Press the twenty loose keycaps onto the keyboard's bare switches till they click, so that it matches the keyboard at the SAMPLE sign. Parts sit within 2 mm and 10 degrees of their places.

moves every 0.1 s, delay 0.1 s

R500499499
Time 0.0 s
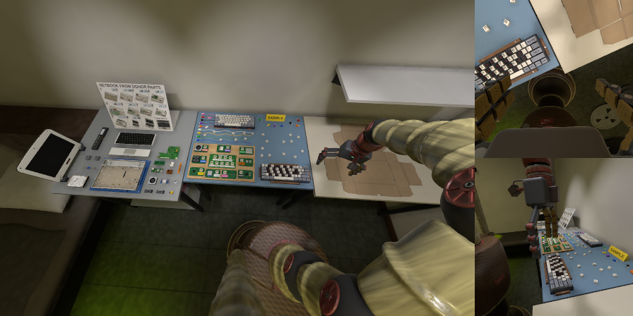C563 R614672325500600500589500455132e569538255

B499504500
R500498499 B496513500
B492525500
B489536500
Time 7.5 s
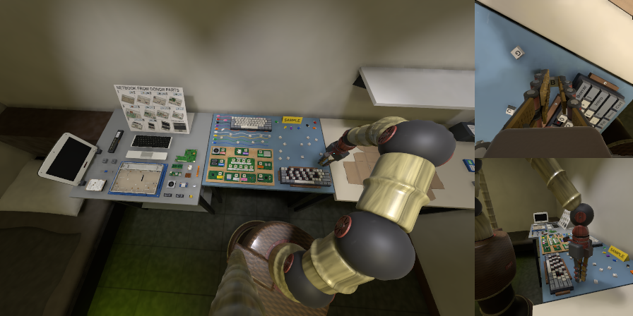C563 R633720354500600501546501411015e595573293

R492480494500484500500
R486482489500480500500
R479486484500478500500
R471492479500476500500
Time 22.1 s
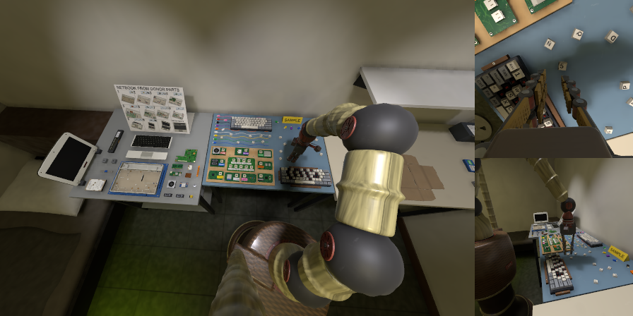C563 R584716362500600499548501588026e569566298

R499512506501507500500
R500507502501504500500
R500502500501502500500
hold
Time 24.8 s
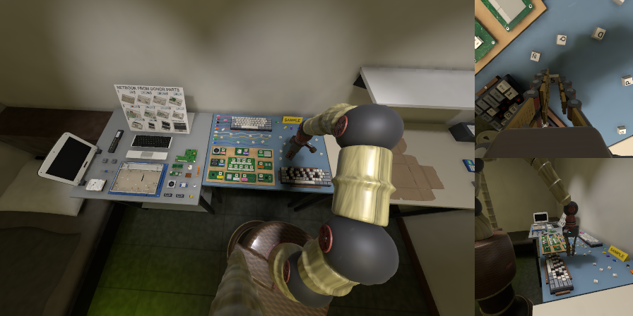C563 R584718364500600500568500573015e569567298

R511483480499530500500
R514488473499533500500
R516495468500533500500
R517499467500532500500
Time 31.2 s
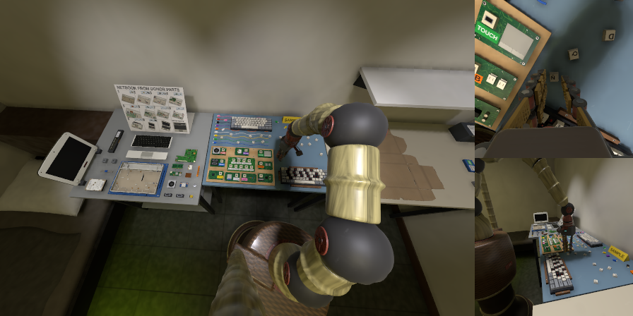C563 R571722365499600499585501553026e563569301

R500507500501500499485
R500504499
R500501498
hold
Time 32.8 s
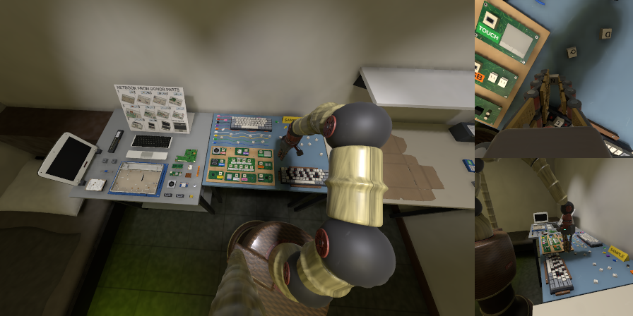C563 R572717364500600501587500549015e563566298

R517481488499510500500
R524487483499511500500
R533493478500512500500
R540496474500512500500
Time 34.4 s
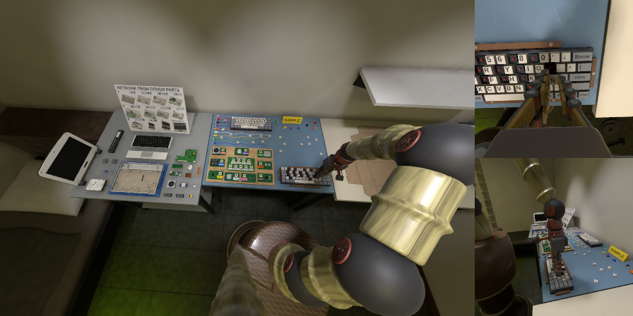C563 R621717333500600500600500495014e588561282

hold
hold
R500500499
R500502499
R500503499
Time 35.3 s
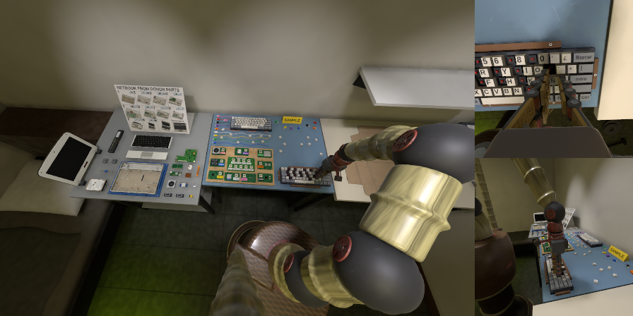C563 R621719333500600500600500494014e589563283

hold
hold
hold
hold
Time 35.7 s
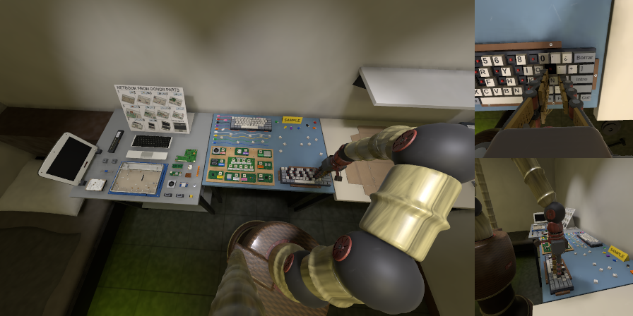C563 R621719333500600500600500495019e589563283

R500498499500500500490
R499497499
R499495499
hold
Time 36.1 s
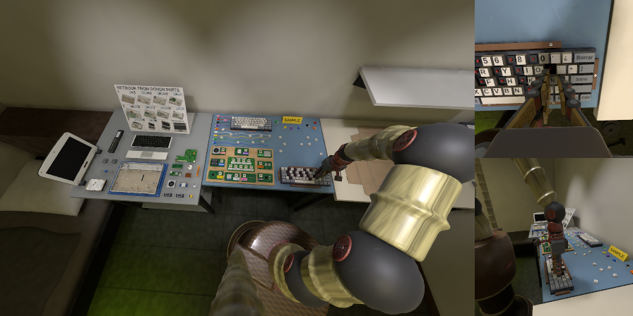C563 R621719333500600500600500495009e588563283

hold
R500499499501500500491
hold
hold
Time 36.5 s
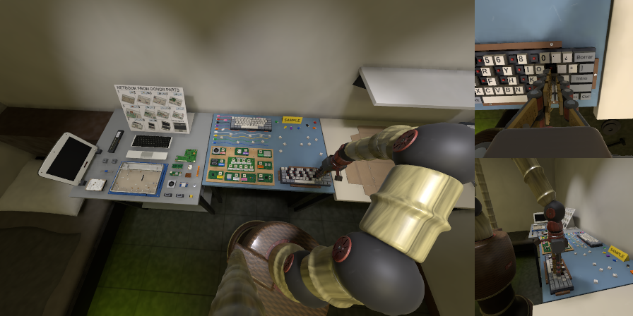C563 R621718333500600500600500495002e588562282

hold
R500499499
R500503499
R500507499
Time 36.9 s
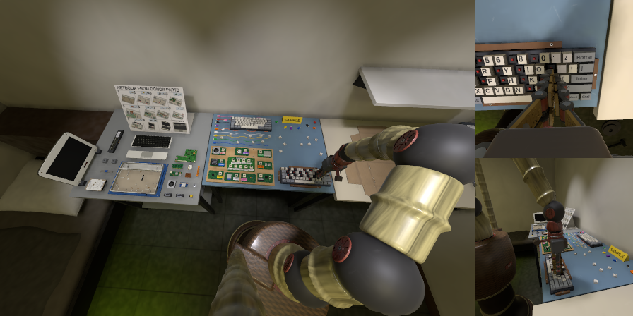C563 R621718333500600501600500495000e589563283

R500509499
R500509499
R500509499
hold
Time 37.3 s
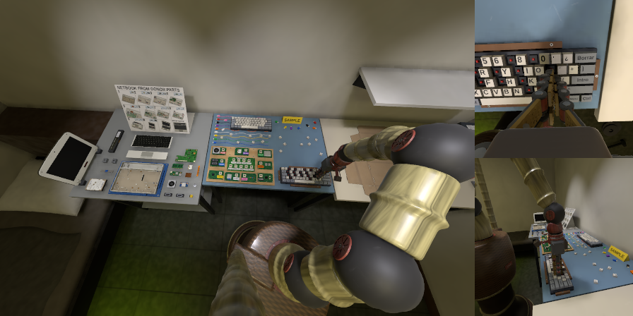C563 R621720334500600500600500495000e590564285

R500509499500500500500
hold
hold
R500501499
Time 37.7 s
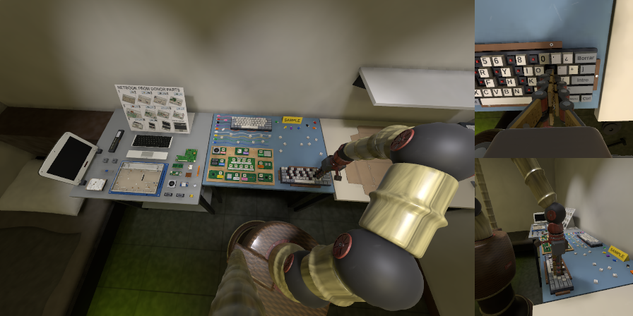C563 R622720334499600499600501495000e590564285

R500494499501500499520
R501490501501497500500
R501486503501493500500
R505485510500488500500
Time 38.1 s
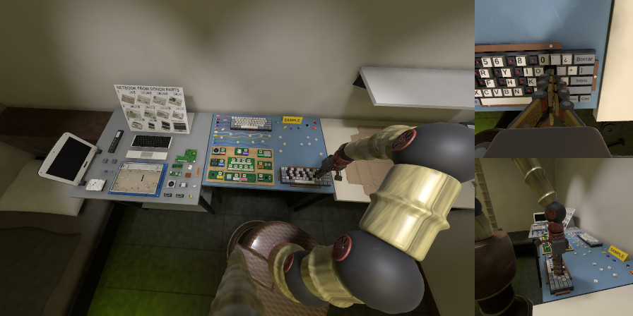C563 R621718333499600500600501498000e588562282

R508487519500483500500
R512492529500479500500
R516495537500476500500
R518497543500475500500
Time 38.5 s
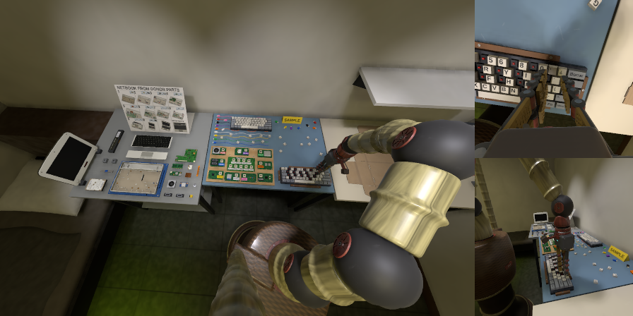C563 R625714344500600500597500524026e590565288

R519498544501475500500
R518499541501474500500
R516500536501474499500
R513503530501476499500
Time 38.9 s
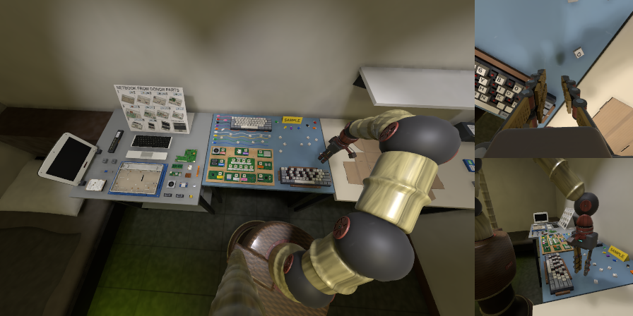C563 R633714362499600499580501559026e594574297

R510507524501477500500
R507510517501480500500
R504512511502483500500
R502510504502488499500
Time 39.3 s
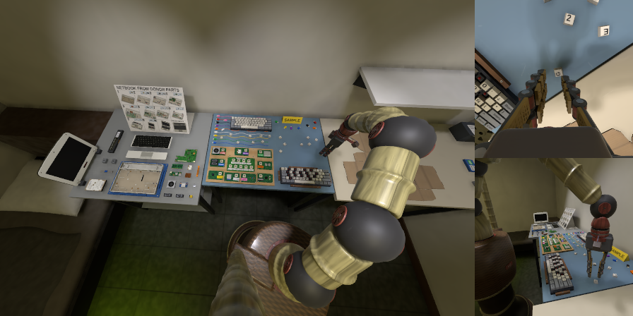C564 R637718372499600499557501582026e596581302

R501507500501493499500
R500502500
R500500499500499500500
hold
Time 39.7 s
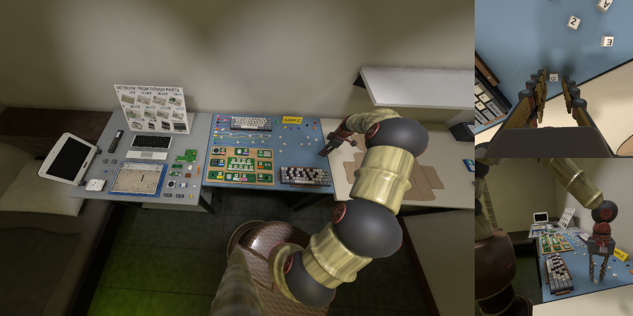C563 R637721373500600500549500587026e597583303

hold
R500502499
R500505499
R500507499
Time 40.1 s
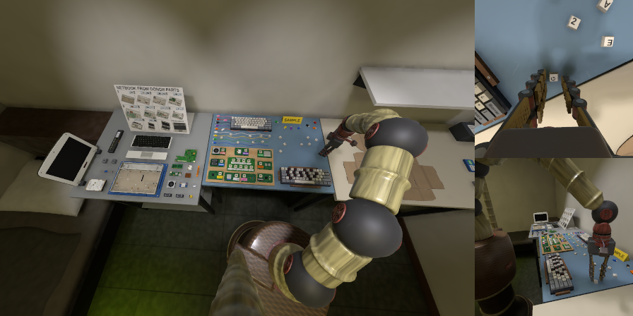C563 R637722373500600500549500587026e597584303

R500507499500500500485
R500505499
R500502499
hold
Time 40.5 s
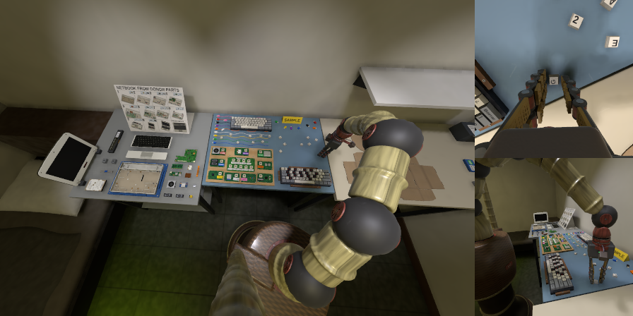C563 R637725373500600500549500587026e598586304

hold
hold
hold
hold
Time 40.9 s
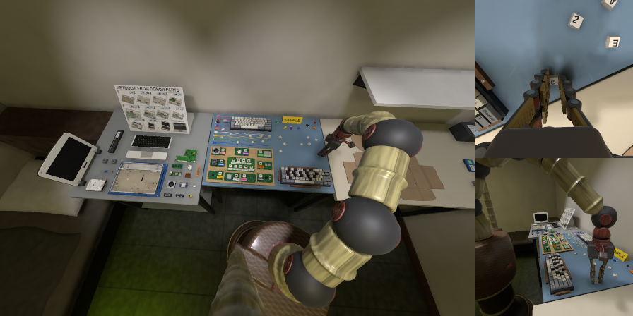C563 R637725373500600500549500587015e598586304

R500498499501500500495
hold
hold
hold
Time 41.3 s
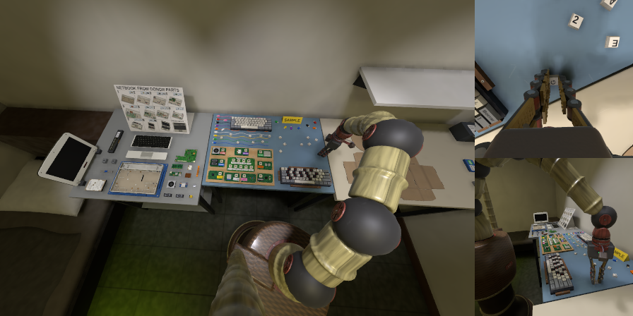C563 R637725373500600500549500587015e598585304

R500492499
R500486499500501500500
R500482499500505500500
R499483497499511500500
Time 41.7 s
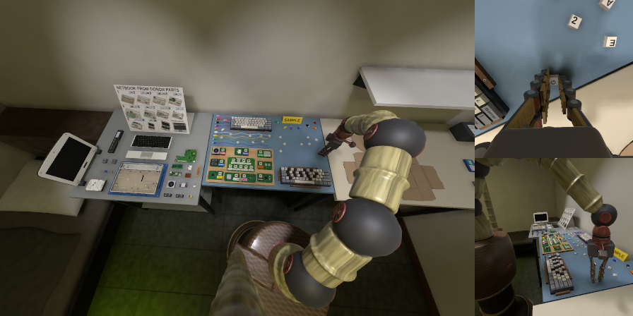C563 R637722373500600501550499586015e597583303

R496482495499520500500
R492479492500527501500
R486482486500532501500
R482486481500535500500
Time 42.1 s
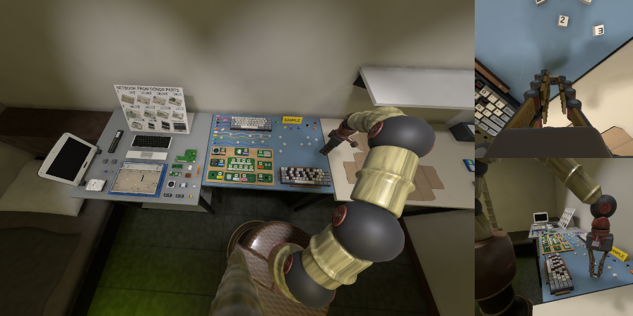C564 R635714370500600500575500566015e594576299

R479492478500538500500
R477495477499540501500
R476498476499542501500
R476499476499542501500
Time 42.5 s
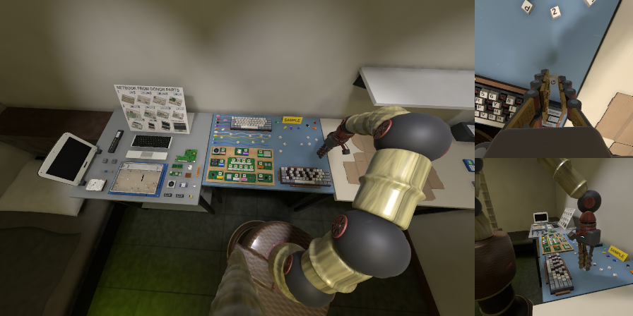C563 R626711362500600500599500514015e589568294

R476499476500543501500
R476498476500544500500
R476498475500543500500
R476498475500542501500
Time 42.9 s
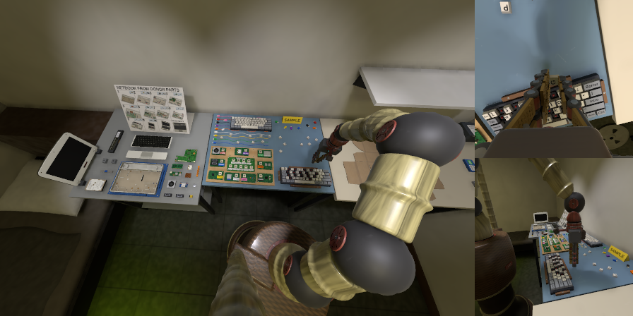C563 R615712352501600501588500452015e583562288

R476499475500542501500
R476499476499541501500
R477501476499538501500
R478502478500535501500
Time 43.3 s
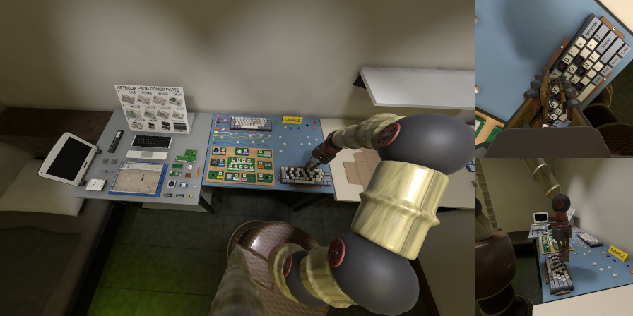C563 R605712342500600500544500410015e578558284

R481506481500531501500
R486508486500527500500
R492508491500520500500
R496506495500512501500
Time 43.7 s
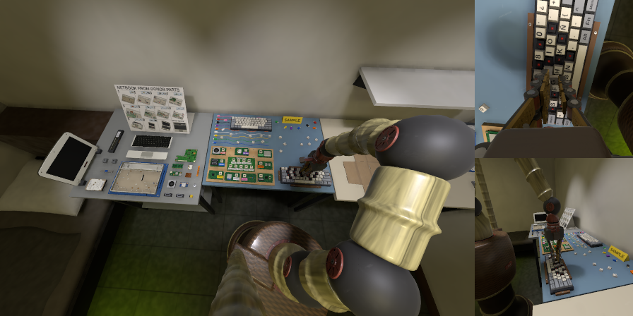C563 R598715335500600500499500400015e576558283

R499502497500505501500
R500499498500502500500
hold
hold
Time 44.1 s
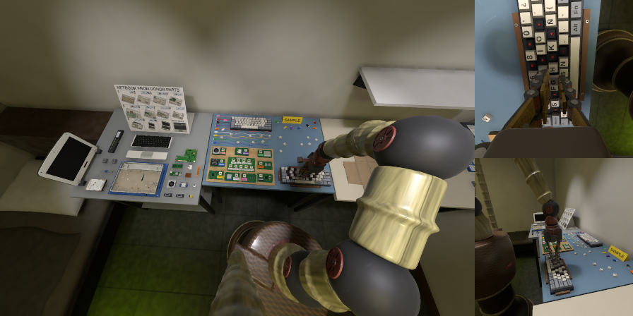C563 R597716334500600500494500400015e576558283

R501500499500499500500
R501502499
R501504499
R501504499
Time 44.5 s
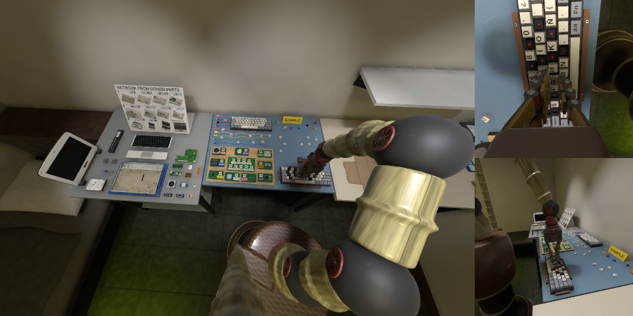C563 R597717334500600500495500400015e576559284

R500503499
R500501499500499500510
R500499499500499500505
hold
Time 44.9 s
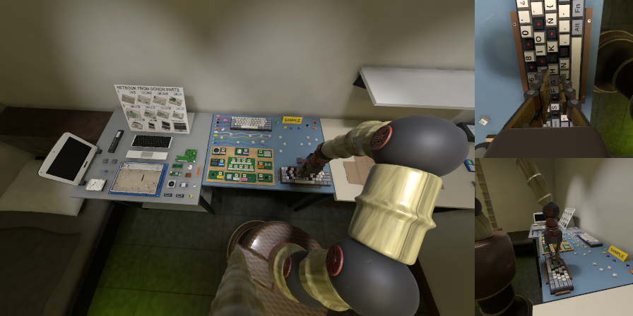C563 R597719334500600500495500400015e576560284

hold
hold
hold
hold
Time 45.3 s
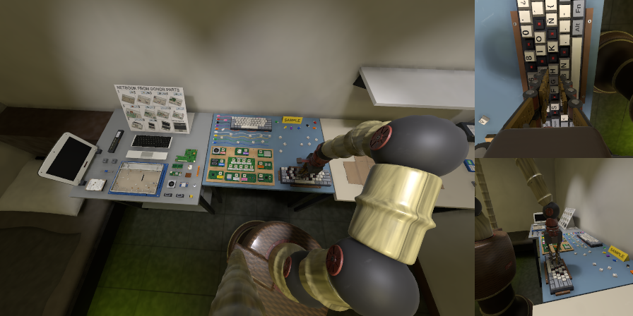C563 R597719334500600500495500400020e576560284

hold
R501499498501500500489
R501497498
R500495499500500500500
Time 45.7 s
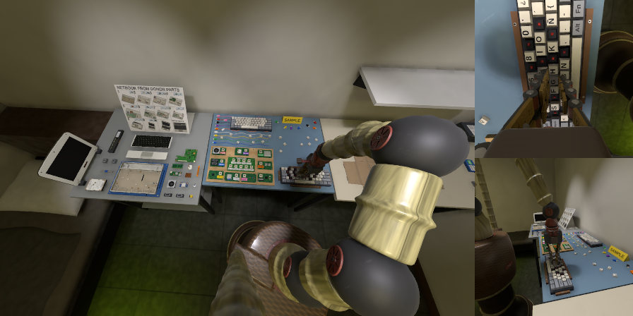C563 R597719334500600500495500400010e576559284

hold
R500498499
hold
R500498498500500500493
hold
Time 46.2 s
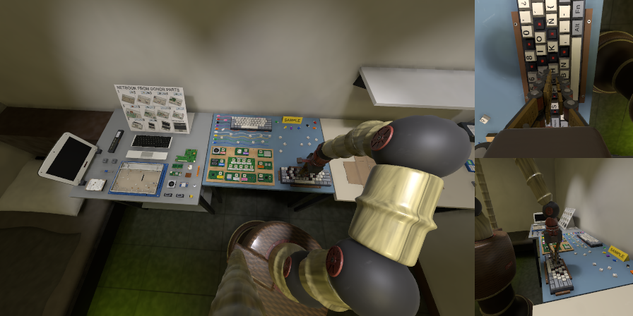C563 R597718334500600500495500400007e576559284

hold
R501499499
hold
R501503499
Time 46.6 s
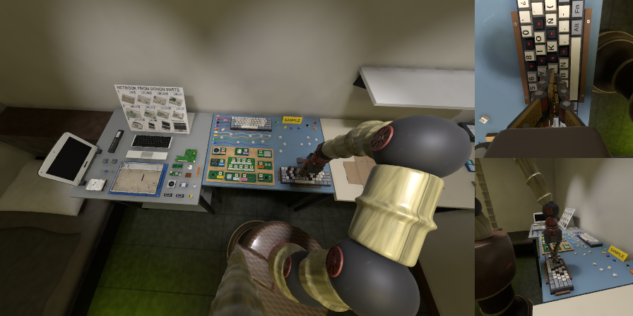C563 R597718334500600500495500400000e576559284

R500507499
R500509499
R500509499
hold
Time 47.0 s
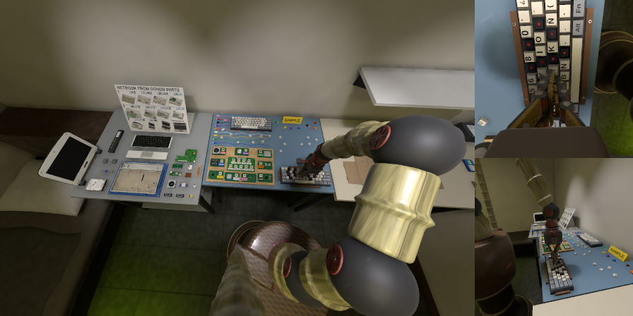C563 R598720335500600500495500400000e577561286

R500509499
hold
hold
R500501499
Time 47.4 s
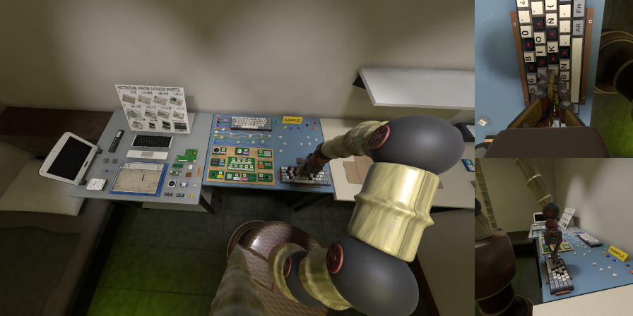C563 R598720336500600500495500400000e577561287

R500494499500500500520
R498489501500498500500
R496486503501495500500
R492486511501491500500
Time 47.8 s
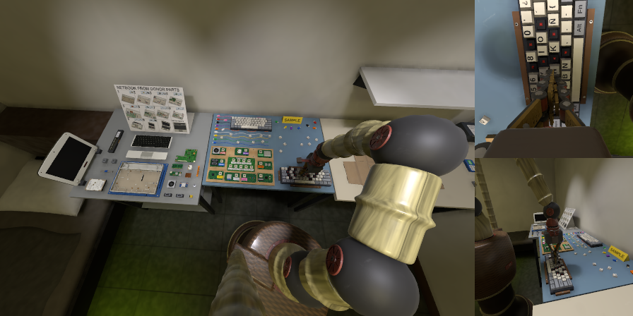C563 R597717335500600500498500400000e575558283

R488487520500488500500
R483490532500486500500
R478495540500484500500
R475497546500483501500
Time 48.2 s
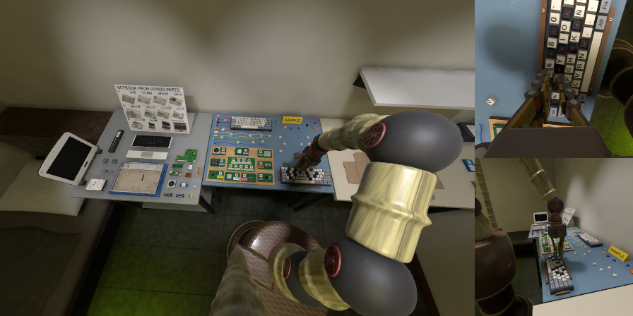C563 R591713346500600500516500401022e571559289

R473498547500482501500
R475498545501482500500
R477500541501482500500
R481502534501483501500
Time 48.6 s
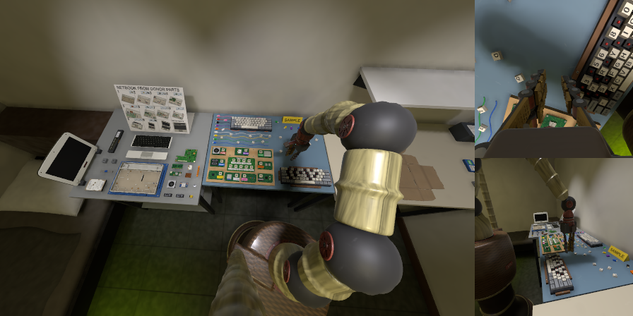C563 R580713366501600499542499409026e565566299

R484506527501484501500
R490510519501486501500
R493513511501488500500
R497511505501491500500
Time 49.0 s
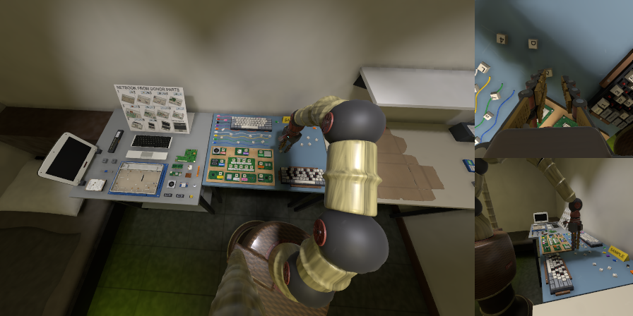C564 R574717377500600499561499421026e563572305

R499508502501494500500
hold
R500500498
hold
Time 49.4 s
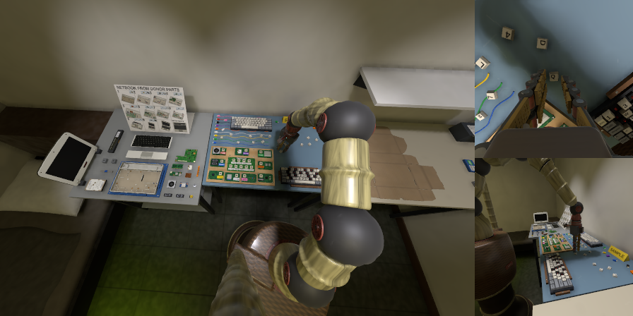C564 R573721378500600500567500426026e563574307

hold
R501502499
R501505499
R500507498
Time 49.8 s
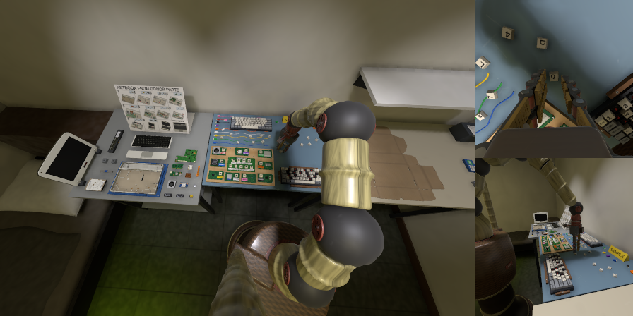C563 R573722378500600500567500426026e563575308

R500507498500500500485
R500505498
R500502499
hold
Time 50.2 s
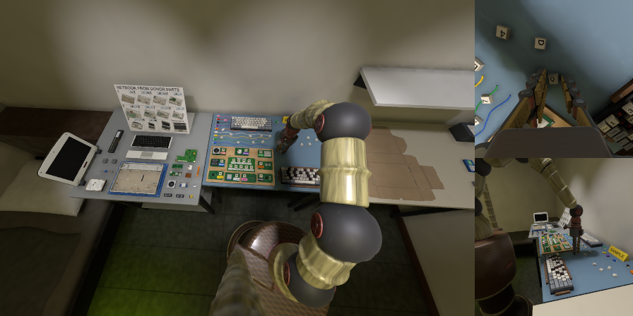C564 R573725378500600500567500426026e564577308

hold
hold
R501498499
hold
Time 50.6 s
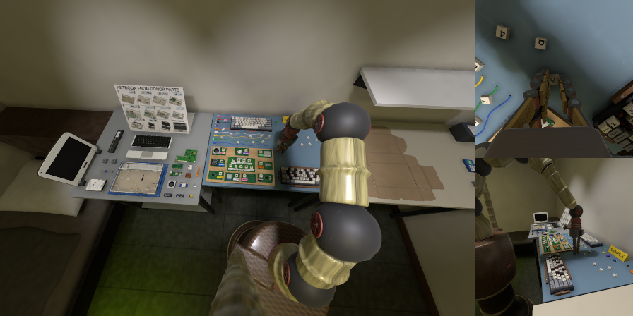C563 R573725378500600500567500426015e564577309

hold
R500498499500500501495
hold
hold
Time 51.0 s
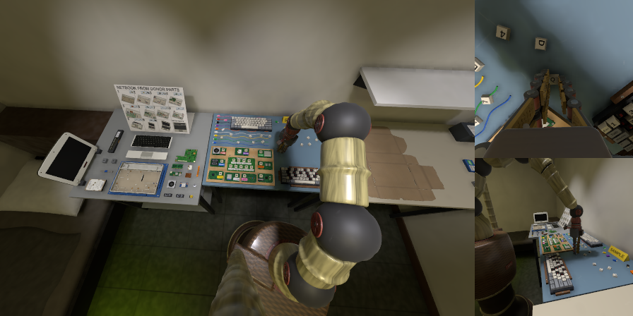C563 R573725378499600500567500426015e564577309

R501492498
R501486498
R501482498501498500500
R500483496500494500500
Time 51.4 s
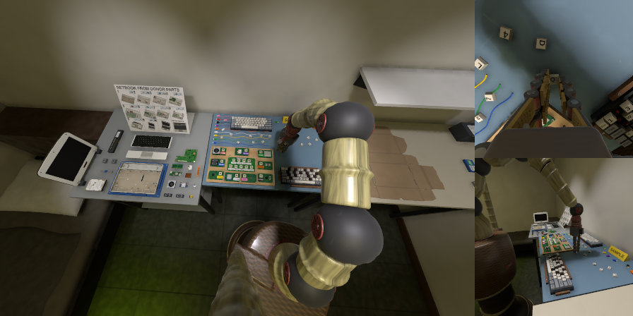C564 R573721378499600500568501426015e564574306

R501481491500489500500
R502479485500485500500
R503482475500482500500
R504487466500480500500
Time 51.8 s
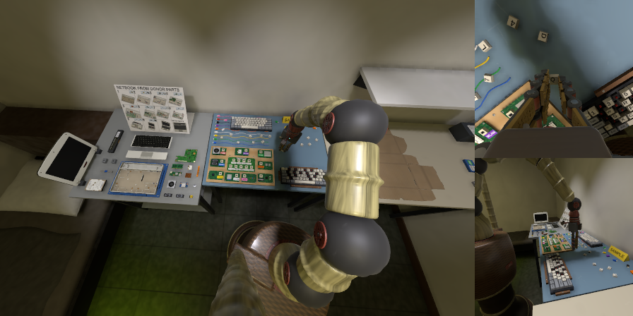C564 R574713372499600501581501442015e563566300

R505493458500479500500
R506496452499479499500
R506500450499480499500
R506501453499481500500
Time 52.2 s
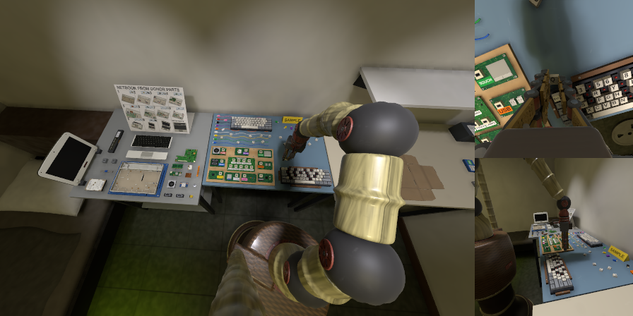C563 R576712353500600501595500470015e564559290

R505505462499483500500
R504508472499485500500
R502508483500489500500
R501506492500493500500
